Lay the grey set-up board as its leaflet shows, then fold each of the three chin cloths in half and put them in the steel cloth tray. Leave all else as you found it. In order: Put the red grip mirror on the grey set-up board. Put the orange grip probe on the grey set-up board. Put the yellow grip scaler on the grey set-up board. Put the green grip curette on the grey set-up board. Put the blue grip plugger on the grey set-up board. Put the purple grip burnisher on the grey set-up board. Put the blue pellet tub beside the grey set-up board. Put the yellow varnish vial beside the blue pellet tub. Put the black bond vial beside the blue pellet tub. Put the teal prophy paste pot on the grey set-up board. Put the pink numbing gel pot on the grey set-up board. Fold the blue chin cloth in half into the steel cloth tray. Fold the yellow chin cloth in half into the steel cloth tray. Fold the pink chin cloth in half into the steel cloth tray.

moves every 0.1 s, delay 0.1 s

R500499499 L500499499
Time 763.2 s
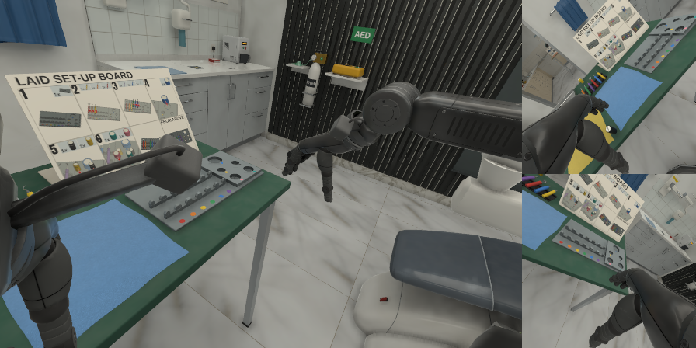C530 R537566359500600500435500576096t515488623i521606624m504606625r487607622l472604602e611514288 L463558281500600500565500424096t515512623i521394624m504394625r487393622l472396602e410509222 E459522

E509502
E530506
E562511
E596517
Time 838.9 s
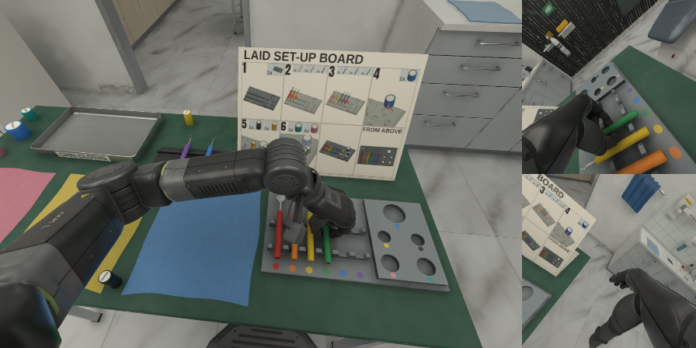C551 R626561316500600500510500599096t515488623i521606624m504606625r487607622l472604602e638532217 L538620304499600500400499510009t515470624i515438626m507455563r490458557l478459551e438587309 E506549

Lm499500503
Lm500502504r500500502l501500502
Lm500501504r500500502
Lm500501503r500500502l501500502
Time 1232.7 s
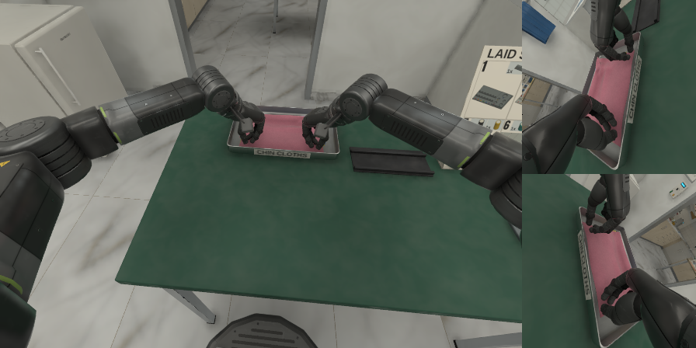C551 R542619371516599504436508576003t515538624i524556625m506556625r490540566l479539560e602567293 L494618376485599507422492439003t515462624i524444625m506444626r490460566l478461559e419566312 E506549

hold
R500499499 L500499499
R500500499 L500500499
R500501499e500498501 L500501499
R500502500 L500502499
R500503500 L499503498
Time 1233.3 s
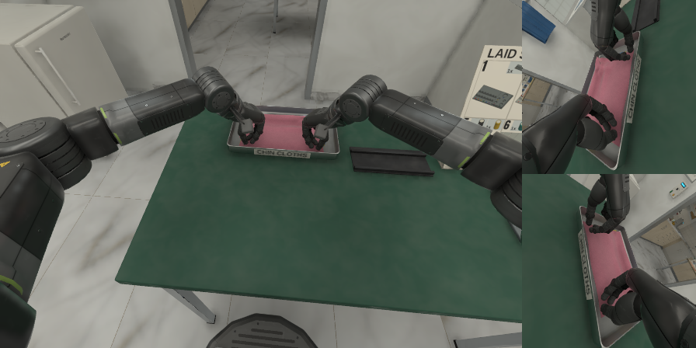C552 R542619371516599504436508576003t515538624i524556625m506556625r490540566l479539560e602566293 L494619376485599507422492438003t515462624i524444625m506444626r490460566l478461559e419566311 E506549

R500504499 L499503498
R500503499 L500503499
R500502499 L500502499
L500501499
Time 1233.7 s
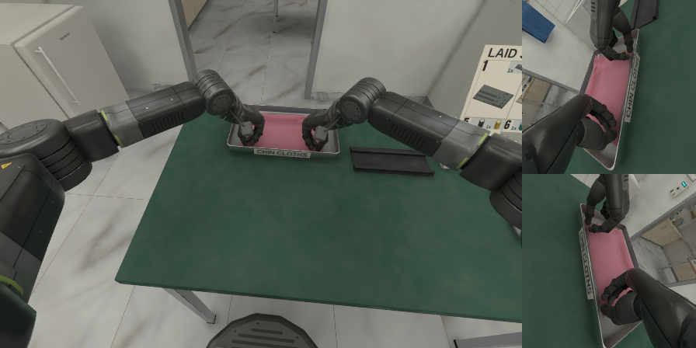C552 R542621371516599504436508576003t515538624i524556625m506556625r490540566l479539560e602567293 L494620376485599507422492438003t515462624i524444625m506444626r490460566l478461559e419567311 E506549

R500500499
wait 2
R500499500 L501499500501500501500
R500499502501500499500 L501499502
R500498504502501498500 L501498504502499501500
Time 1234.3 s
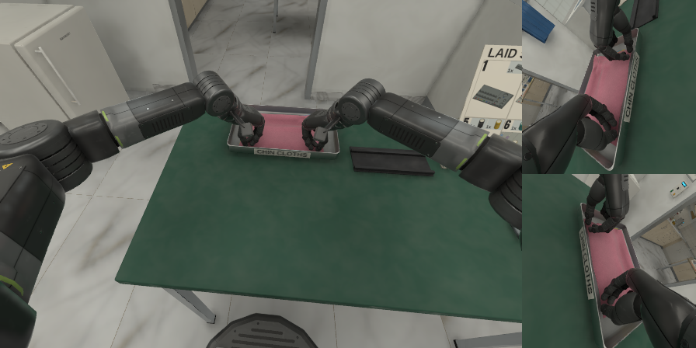C552 R542621372516599504436508576003t515538624i524556625m506556625r490540566l479539560e601567293 L494621376485599507422492438003t515462624i524444625m506444626r490460566l478461559e419567311 E506549

R500498506503501498500 L501497506503498502500e505495503
R500498506503501498500 L501497506503498502500
R500498505503502498500 L501498505503499502500
R500498503 L500499502502499501500
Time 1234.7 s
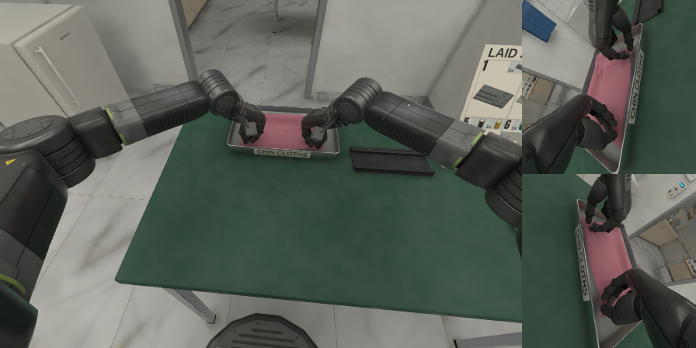C552 R542621374519598507437507577003t515538624i524556625m506556625r490540566l479539560e600567294 L494620379482598510423493437003t515462624i524444625m506444626r490460566l478461559e421565312 E506549

R500499501501501499500 L500498501
R500499500
L500499500501500500500
hold
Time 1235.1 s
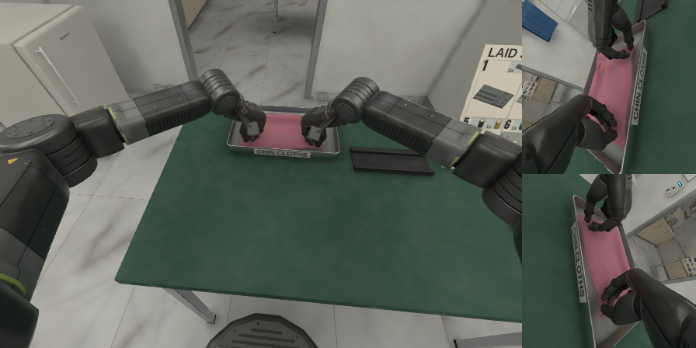C552 R542621375521598508438507578003t515538624i524556625m506556625r490540566l479539560e599566294 L494620380481597512424493436003t515462624i524444625m506444626r490460566l478461559e422565312 E506549

hold
hold
L500499498
L499499497499500500500
L497498496498501499500
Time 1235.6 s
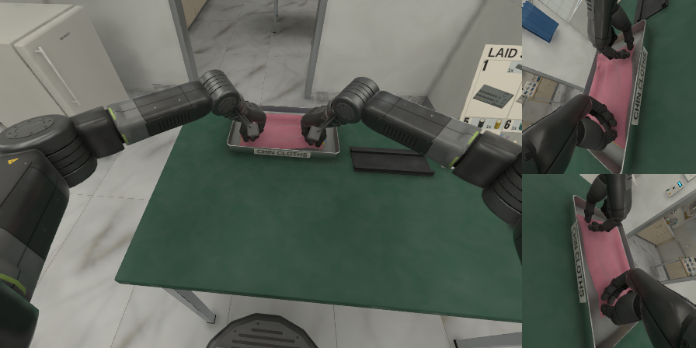C552 R542621375521597508438507578003t515538624i524556625m506556625r490540566l479539560e599566294 L494620380481597513424493436003t515462624i524444625m506444626r490460566l478461559e422565312 E506549

L496498495
L496498495498501499500
L496499494498501498500
L496499494497501498500
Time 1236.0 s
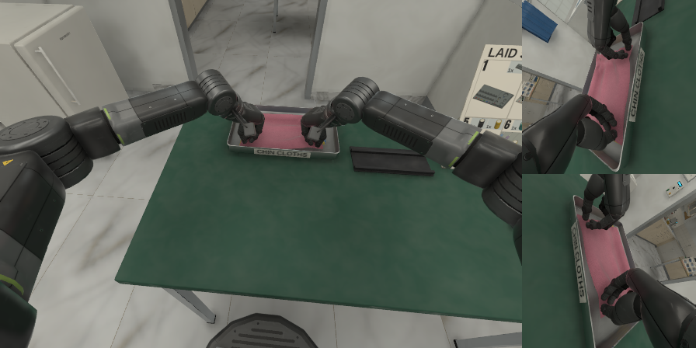C552 R542621375521597508438507578003t515538624i524556625m506556625r490540566l479539560e599566294 L493620378482598510423493437003t515462624i524444625m506444626r490460566l478461559e420565312 E506549

L497500494498501499500
L498500496498501499500
L499502497
hold
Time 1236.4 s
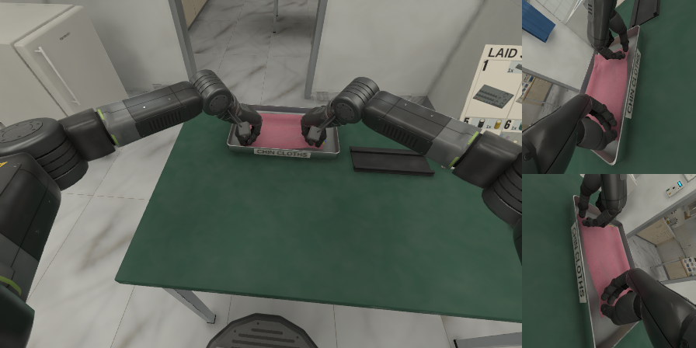C552 R542621375521597508438507578003t515538624i524556625m506556625r490540566l479539560e599566294 L492620376485599507422492438003t515462624i524444625m506444626r490460566l478461559e418566311 E506549

hold
L500500499
hold
Li500500501
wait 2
R500499500 L500500500501500501500
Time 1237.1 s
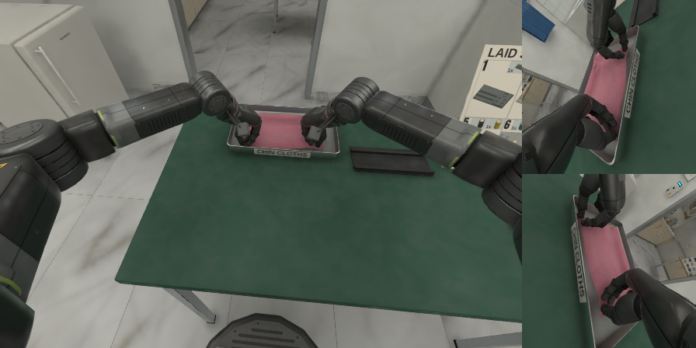C552 R542621375521597508438507578003t515538624i524556625m506556625r490540566l479539560e599566294 L492621376485599507422492438002t515462624i523445626m506444626r490460566l478461559e418566311 E506549

R500499500501500499500 L500500501
R500499501 L501499503502499501500i501499500
R500499502502501498500 L501499506503498502500i501498500
R500499503 L501499506503498502500
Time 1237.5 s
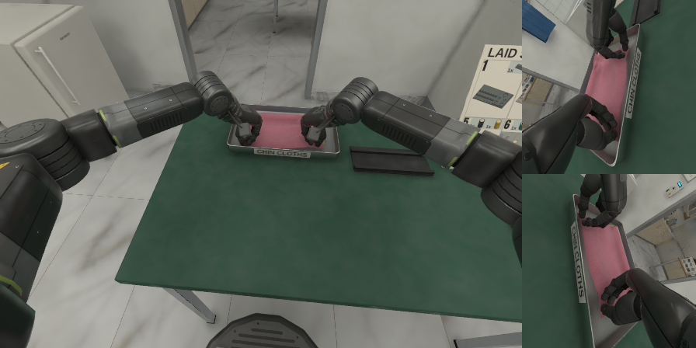C552 R543621376522597509438507579003t515538624i524556625m506556625r490540566l479539560e599566295 L492621377484598509422493438002t515462624i524445625m506444626r490460566l478461559e418566311 E506549

R499499502501500498500 L501499505503498502500
R500498501501500499500 L501499503
R500499500 L500499502502500501500
Li500498501
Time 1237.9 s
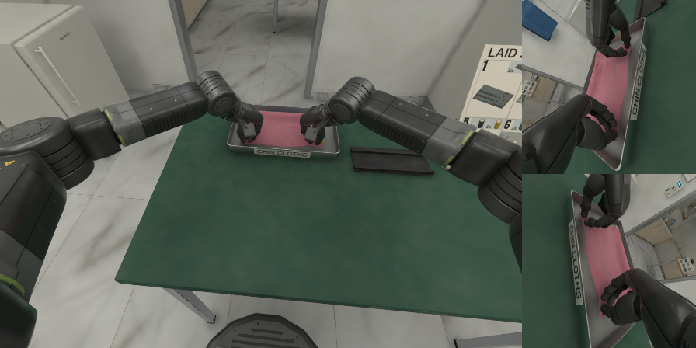C552 R543621377524597510439507579003t515538624i524556625m506556625r490540566l479539560e598566295 L492621380481598512424493436002t515462624i524445625m506444626r490460566l478461559e420566312 E506549

R500499499
hold
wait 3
R500499498 L500499498499500500500
R500499496499500501500 L500500496499500499500
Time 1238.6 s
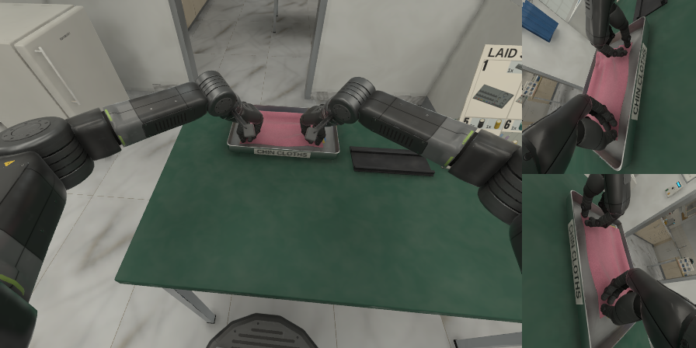C552 R543621377524597510439506579003t515538624i524556625m506556625r490540566l479539560e598566295 L492621380481597513424493436003t515462624i524444626m506444626r490460566l478461559e420566312 E506549

R500499494498499502500 L500500495498501499500
R500499493498499502500 L499500494498501499500i500499500
R500499493498499502500 L499500495498501499500
R500499494498499502500 L499500495498501499500
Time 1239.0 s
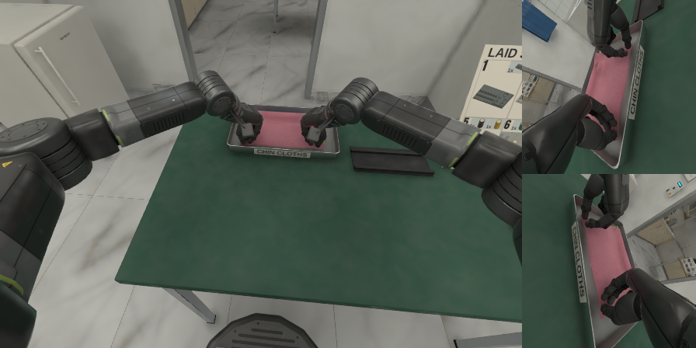C552 R542621375521597508438507578003t515538624i524556625m506556625r490540566l479539560e599567294 L492621378482598510423493437003t515462624i524444626m506444626r490460566l478461559e419566311 E506549

R500499494498499502500 L499499495498501499500
R499499495498499502500 L499499495499501499500
R500499495498499501500 L499500495499501499500
R500499496
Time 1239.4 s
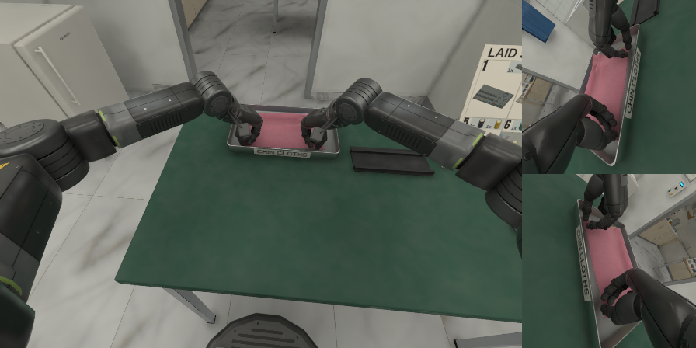C552 R542621373519598506437507577003t515538624i524556625m506556625r490540566l479539560e600567293 L492621377484598508422493438003t515462624i524444626m506444626r490460566l478461559e418566311 E506549

R500499497499500501500 L500500498499500500500
hold
hold
Li501500500
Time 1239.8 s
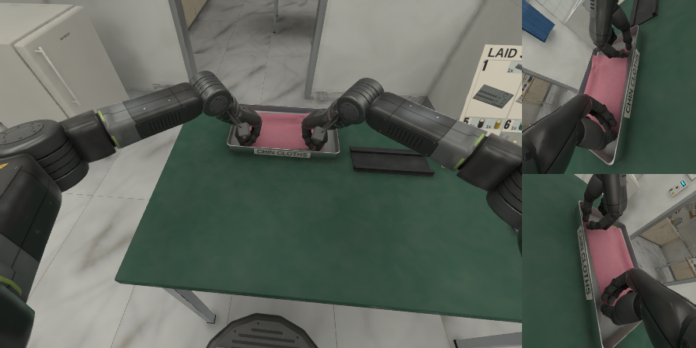C552 R542621372518598504437508577003t515538624i524556625m506556625r490540566l479539560e601567293 L492621376485599507422492438003t515462624i524444625m506444626r490460566l478461559e418566311 E506549

hold
L500499498
R499496500 L500497499
R500493500 L500494500
R500488502501502500500 L500488503501498499500
R501485504501504501500 L500484506501495498500i499500500
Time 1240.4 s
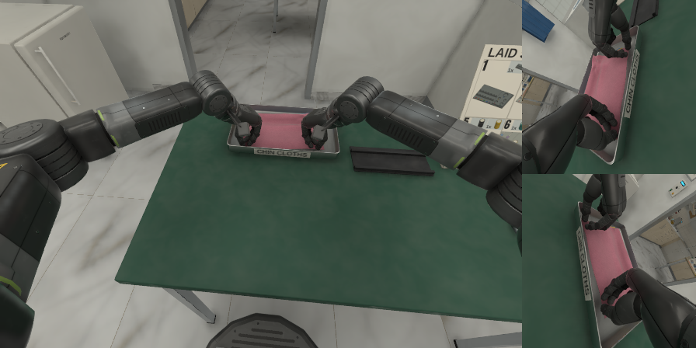C552 R542620373518598504437508577003t515538624i524556625m506556625r490540566l479539560e601567293 L492620376484599507422492438003t515462624i524444625m506444626r490460566l478461559e418566311 E506549

R501483506501508503500 L500482509501492498500
R502483508501511504500 L501483510501489497500e504491503
R502484510502512504500 L501484511502487496500
R502484511502512504500e497492503 L500484512502487496500
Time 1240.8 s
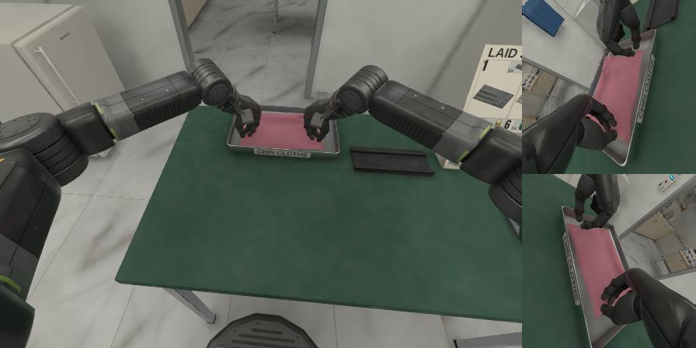C552 R543614375515599504445505583003t515538624i524556625m506556625r490540566l479539560e600564294 L492614380487599507429495430003t515462624i523444625m506444626r490460566l478461559e419563312 E506549

R502485511503512504500 L500485513502488496500
R503486512503511504500 L501485514502489496500
R503487513503511504500 L502487514502489496500
R502487513503510504500 L502487514503490496500
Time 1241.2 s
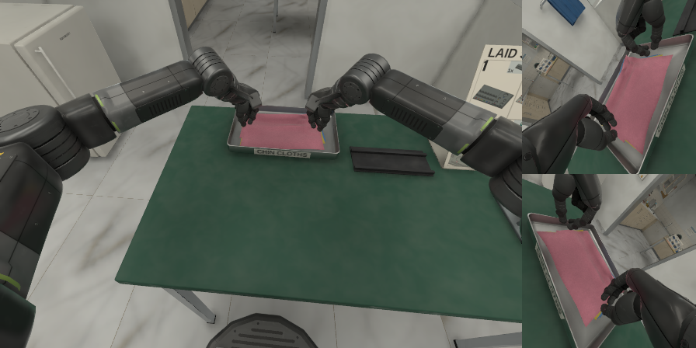C552 R543608381510599506460499591003t515538624i524556625m506556625r490540566l479539560e599562295 L492608385492599507442501419003t515462624i523444625m506444626r490460566l478461559e421561313 E506549

R501489511503509503500 L502489512502491496500
R501491509502508503500 L501490510502492496500
R501493506502505502500 L501493507501494498500
R501495504501503501500 L500496504501497499500
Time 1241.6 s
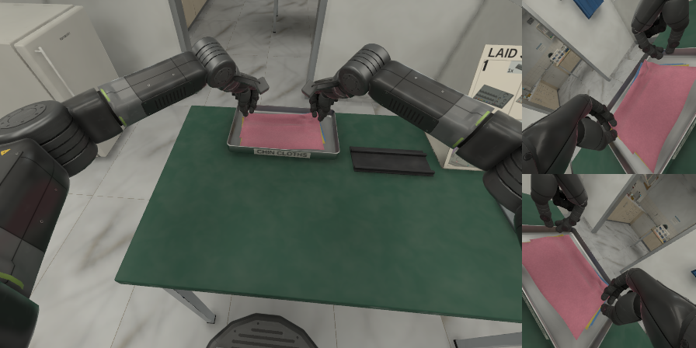C552 R544604386505600508473494596003t515538624i524556625m506556625r490540566l479539560e597561296 L493604391496600509454506412003t515462624i523444625m506444626r490460566l478461559e423560314 E506549

L500498501501499499500
hold
R499499499501500500500
hold
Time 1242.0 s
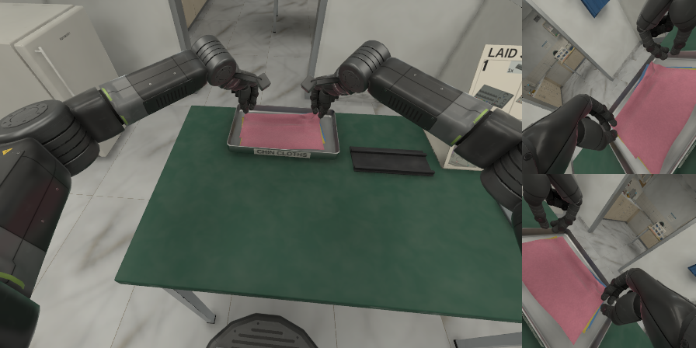C552 R544603387505600508475493597003t515538624i524556625m506556625r490540566l479539560e596561297 L493603393498599510457508410003t515462624i523444625m506444626r490460566l478461559e424560314 E506549

hold
R501499501500499500500t500497500i500503500m500503500 L500499501500498500500t500503500i500498500m500497500
R501500503499498500500t500494500i500506500m500506500 L500501504500496500500t500504500i500497500m500496500
R501502508499496500500 L501503508501493499500
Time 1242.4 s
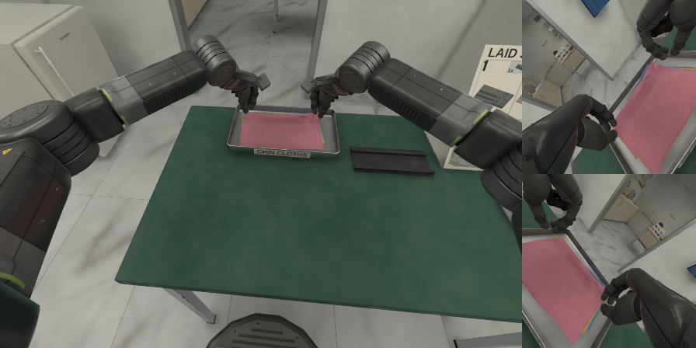C552 R544603388505599509475492596005t515537624i524557625m506557625r490540566l479539560e596561297 L493603393498599510457508410004t515463624i523444625m506444626r490460566l478461559e424560314 E506549

R502503512500494500500 L501505512501491498500
R503503514500493500500 L501505515501489498500
R503504515499492500500 L501506516501488498500
R503504515499492501500 L501506514502488498500
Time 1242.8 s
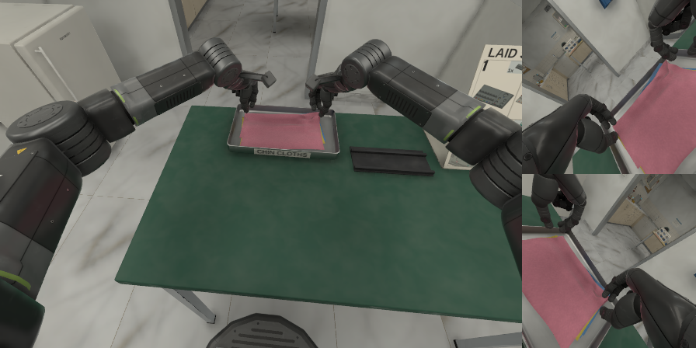C552 R545605392504600508467493594015t515532624i524562625m506562625r490540566l479539560e593561299 L494605398499599510469509405010t515466624i523441625m506440626r490460566l478461559e429562315 E506549

R502505514500493501500 L501507514502488498500
R502506512500494500500 L501508513501491499500
R502508511500495500500 L501510511501495500500
R502509511 L500512509
